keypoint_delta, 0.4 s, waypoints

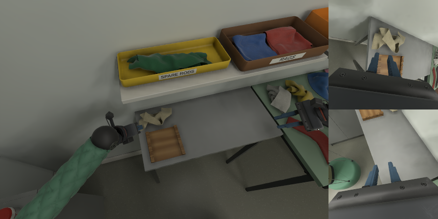R 475 599 298, -68 73 9, -4 -16 99, 29. L -141 652 301, 34 78 53, 89 -46 10, 25. Base. Camera 748, -2 85 52, 100 3 0

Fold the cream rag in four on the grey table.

R500500500 L431537529557448487586469485 B500500500
